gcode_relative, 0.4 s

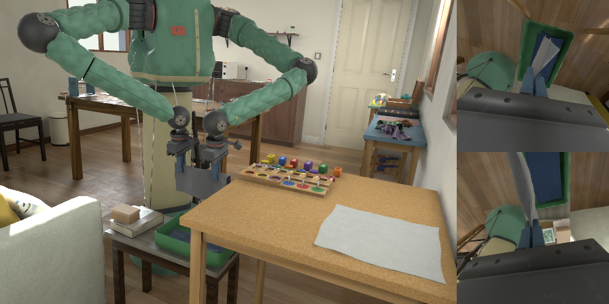R 530 -163 715, -6 10 -99, 56 -82 -12, 3. L 655 -74 714, -6 9 -99, 57 -82 -11, 3. Base. Camera 1692 -602 1151, -84 46 -28, 47 88 5

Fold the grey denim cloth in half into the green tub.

T1 G91 G1 X-18.7 Y27.0 Z-71.2 A1.5 B1.3 C0.0 S0.0
T2 G91 G1 X-18.0 Y26.8 Z-70.5 A1.3 B1.2 C0.0 S0.0
